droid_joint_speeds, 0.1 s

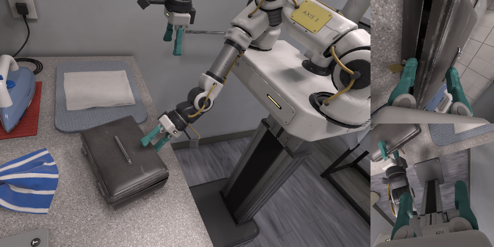R joints 4 4 11 125 -1 51 8, 377 -142 325, 0 0 -100, 0 -100 0, 72. L joints -77 74 -37 112 51 -18 121, 459 11 91, 74 17 -65, 63 14 76, 49. Torso joints 883. Camera 604 410 584, -38 -63 -67, -92 36 18

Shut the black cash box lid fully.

[0.00, -0.02, 0.00, -0.02, 0.00, 0.03, 0.00, 0.00, 0.08, 0.03, 0.13, -0.05, 0.15, -0.10, -0.16, 0.32, -0.009]
